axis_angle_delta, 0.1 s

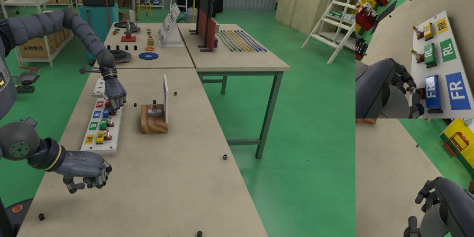R 399 -419 123, 6 1 -100, 96 26 6, 15, tips 17 26 106, 17 68 108, 7 44 74, -10 40 66, -21 39 59. L 468 93 37, 1 -5 -100, -23 97 -5, 3, tips 18 -33 107, 18 -58 108, 7 -44 64, -10 -41 57, -22 -41 52. Base. Camera 475 -926 621, 22 82 -52, 97 -24 3

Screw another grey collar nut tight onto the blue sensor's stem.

right position: 0.0 0.0 0.1; gripper: 1.4; thumb: 0.0 -0.1 0.1; index: 0.0 0.0 0.0; middle: 0.0 0.0 0.0; ring: 0.0 0.0 0.0; little: 0.0 0.0 0.0
left position: -0.1 -0.1 0.0; rotation: 0.01 0.00 -1.00 15.0; gripper: 0.0; thumb: 0.1 -0.9 -0.5; index: 0.2 1.0 -0.5; middle: 0.0 0.0 -0.1; ring: 0.0 0.0 0.0; little: 0.0 0.0 -0.1
base: 0.0 0.0 0.0
